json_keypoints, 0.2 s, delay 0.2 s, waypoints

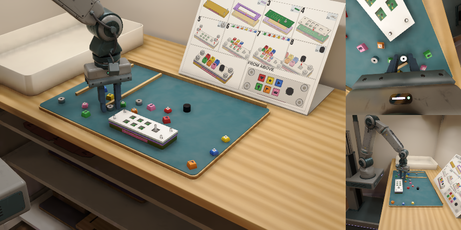R 448 -83 806, -1 1 -100, -94 34 1, 27. Camera -167 -991 1428, 58 63 -52, 73 -68 0
{"arm": {"points": [449.1, -83.4, 925.6, 470.4, -90.9, 805.4, 425.9, -74.7, 805.8]}}

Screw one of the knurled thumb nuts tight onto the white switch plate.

{"arm": {"points": [448.2, -82.8, 927.4, 464.0, -88.7, 807.4, 431.7, -77.0, 807.5]}}
